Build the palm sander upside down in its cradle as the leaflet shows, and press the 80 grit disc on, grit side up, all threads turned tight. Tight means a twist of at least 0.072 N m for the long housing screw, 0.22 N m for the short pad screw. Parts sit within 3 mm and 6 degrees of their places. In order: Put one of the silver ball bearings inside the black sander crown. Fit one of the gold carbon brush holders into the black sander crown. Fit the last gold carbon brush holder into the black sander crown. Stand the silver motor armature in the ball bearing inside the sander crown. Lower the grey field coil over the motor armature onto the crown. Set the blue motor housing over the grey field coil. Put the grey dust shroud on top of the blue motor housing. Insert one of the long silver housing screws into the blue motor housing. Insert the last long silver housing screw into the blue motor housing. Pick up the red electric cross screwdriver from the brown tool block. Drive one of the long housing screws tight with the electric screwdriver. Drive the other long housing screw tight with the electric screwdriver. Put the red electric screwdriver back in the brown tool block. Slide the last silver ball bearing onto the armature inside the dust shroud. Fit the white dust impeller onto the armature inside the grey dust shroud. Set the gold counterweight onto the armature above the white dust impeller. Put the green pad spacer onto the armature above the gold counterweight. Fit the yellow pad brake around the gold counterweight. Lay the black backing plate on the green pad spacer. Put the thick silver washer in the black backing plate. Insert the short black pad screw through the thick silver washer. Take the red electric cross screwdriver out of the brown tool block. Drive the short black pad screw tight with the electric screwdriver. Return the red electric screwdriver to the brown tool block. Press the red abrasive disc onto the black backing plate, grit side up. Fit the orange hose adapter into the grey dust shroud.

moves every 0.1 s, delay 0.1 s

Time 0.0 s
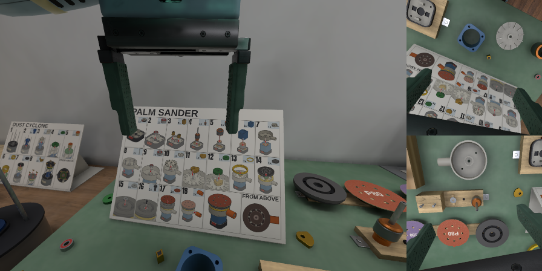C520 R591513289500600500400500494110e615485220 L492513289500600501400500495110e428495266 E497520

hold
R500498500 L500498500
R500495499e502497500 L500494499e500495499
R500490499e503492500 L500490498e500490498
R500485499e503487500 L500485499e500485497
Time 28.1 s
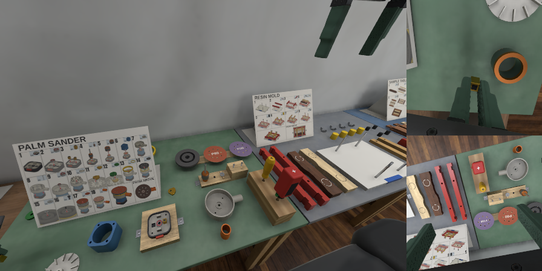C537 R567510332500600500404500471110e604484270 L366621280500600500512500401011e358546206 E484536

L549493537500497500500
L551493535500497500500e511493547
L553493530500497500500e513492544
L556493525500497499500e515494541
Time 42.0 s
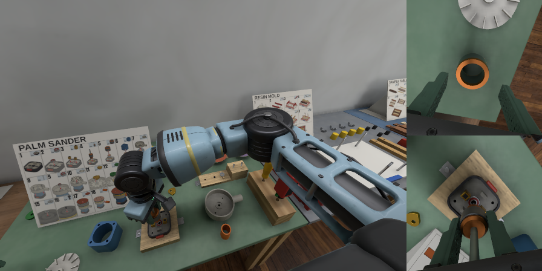C537 R458619302500600500476500403034e533547315 L368623263500600500528500404069e358549189 E484536

hold
hold
R502501500499500499500
R503503500498500499500
R503505500498500499500
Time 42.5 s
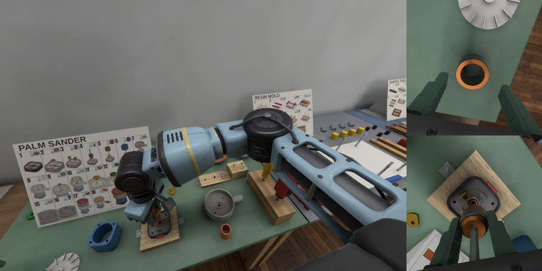C537 R459620302500600498476498403034e533548315 L368623263500600500528500404069e358549189 E484536

R502505500
R501504500
R500504500
R500505500
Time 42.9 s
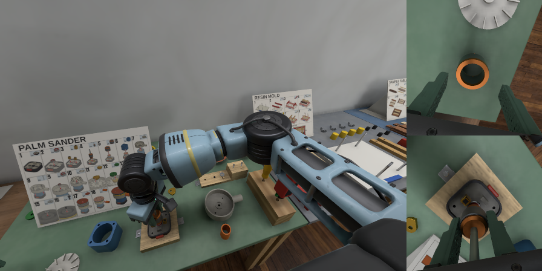C537 R459622302501600497476498403034e533549315 L368623263500600500528500404069e358549189 E484536

R500505500
R500505500
R500505500
R500505500
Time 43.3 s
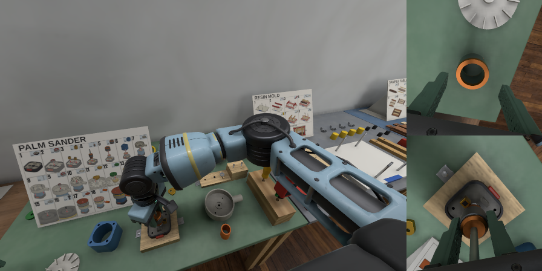C537 R459625302501600497476498403034e533551315 L368623263500600500528500404069e358549189 E484536

R500504500
R500502500
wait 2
R500500500
hold
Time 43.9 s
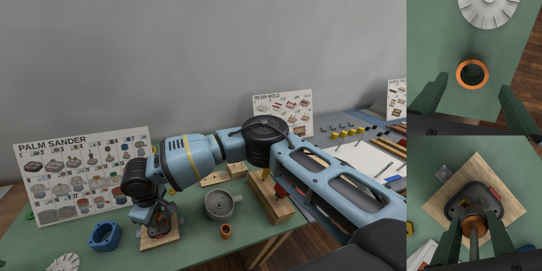C537 R459626302501600497476498403034e533552315 L368623263500600500528500404069e358549189 E484536

hold
L500500500
R500499500
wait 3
R500500500500500500511
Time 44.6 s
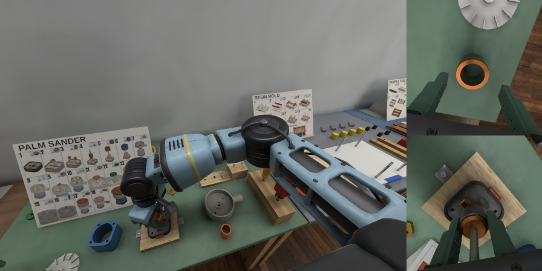C537 R459626302501600497476498403034e533551315 L368623263500600500528500404069e358549189 E484536

hold
hold
hold
R501498500
R502489499
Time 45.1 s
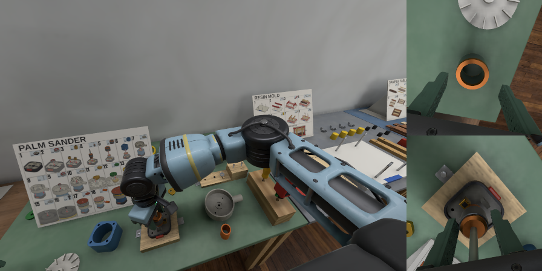C537 R459626302501600497476498403045e533551315 L368623263500600500528500404069e358549189 E484536

R508481497
R524477493
R540478489
R551478487e546481509
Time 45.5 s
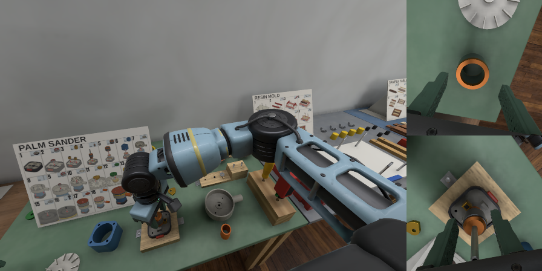C537 R467617300501600498476498403045e543546318 L368623263500600500528500404069e358549189 E484536

R556480487e550481506
R558480492500500500500
R558480499
R556480509500500500500
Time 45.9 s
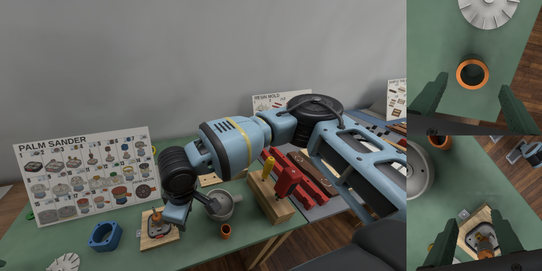C537 R491608297500600499477499403045e567539319 L368623263500600500528500404069e358549189 E484536

R552480519
R547480531e556490485
R543481539e549493483
R541485542501500499500e544496482
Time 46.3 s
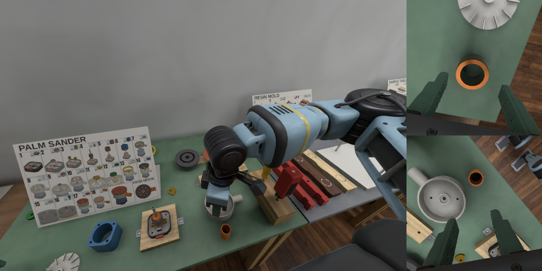C537 R512600307500600499477499403045e591535313 L368623263500600500528500404069e358549189 E484536

R536490540
R527500531
R517509520
R508508509
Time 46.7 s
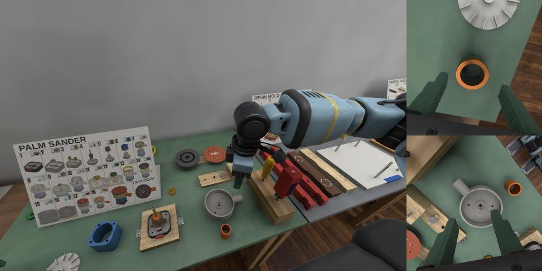C537 R526598322500600500477500403045e602537309 L368623263500600500528500404069e358549189 E484536

hold
hold
R499500500
L500502500
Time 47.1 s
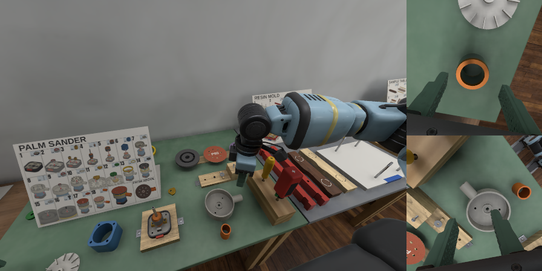C537 R528599324500600500477500403045e603537309 L368623263500600500528500404069e358549189 E484536

L500509501
R500500500 L499517502
L499522502
L500522501
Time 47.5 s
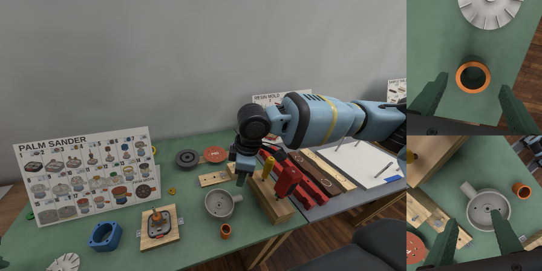C537 R527599324500600500477500403045e602537309 L368628264500600500528500404069e358549192 E484536

L500518500
L500513500500500500470
L500507500
hold
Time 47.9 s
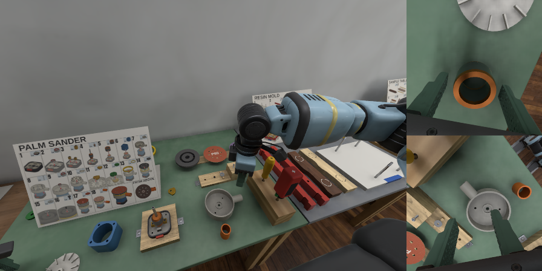C537 R527599324500600500477500403045e602537309 L368636264500600500528500404062e358550194 E484536

L500500500
hold
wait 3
L507490503
L516479507
